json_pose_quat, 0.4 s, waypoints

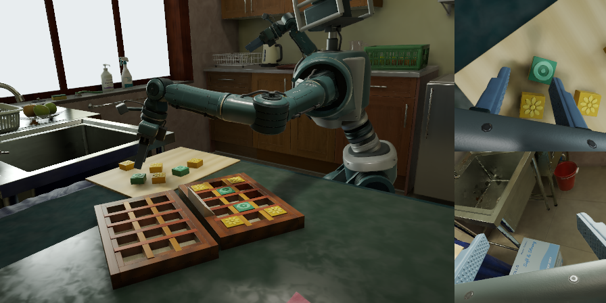R 401 -317 351, 84 16 -51, 12 -99 -11, 110. L 516 514 79, 34 12 -93, 34 -94 0, 50. Base. Camera -9 1340 391, 30 -91 -30, -95 -30 -4
{"right": {"position": [0.401, -0.317, 0.351], "rotation": [0.078, -0.869, -0.026, -0.488], "gripper": 0.110}, "left": {"position": [0.516, 0.514, 0.079], "rotation": [0.033, -0.968, -0.170, -0.182], "gripper": 0.050}, "base": [0.000, 0.000, 0.000]}

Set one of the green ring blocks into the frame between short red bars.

{"left": {"position": [0.527, 0.495, 0.070], "rotation": [0.029, -0.970, -0.150, -0.190]}}
